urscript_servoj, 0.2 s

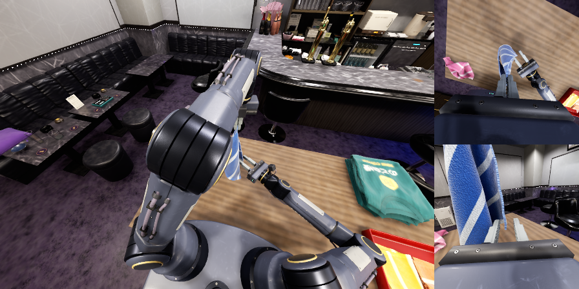R joints 64 102 65 113 0 1 -123, 496 -6 191, 53 85 0, 85 -53 0, 30. L joints -66 44 -67 71 20 90 20, 468 45 442, 1 -1 -100, 24 -97 1, 3. Torso joints 592. Base. Camera 48 18 822, 63 16 -76, 25 -97 0
servoj([1.1135, 1.7817, 1.1370, 1.9745, -0.0038, 0.0164, -2.1463]) # right
rq_move(185) # right
servoj([-1.1599, 0.7686, -1.1607, 1.2476, 0.3503, 1.5665, 0.3475]) # left
rq_move(249) # left
set_torso([0.592])
set_base([0.000, 0.000, 0.0000])

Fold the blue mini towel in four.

servoj([1.0906, 1.7931, 1.1424, 1.9621, -0.0063, 0.0021, -2.1440]) # right
servoj([-1.1602, 0.7680, -1.1611, 1.2479, 0.3510, 1.5666, 0.3492]) # left
rq_move(252) # left
set_base([0.000, 0.000, 0.0001])
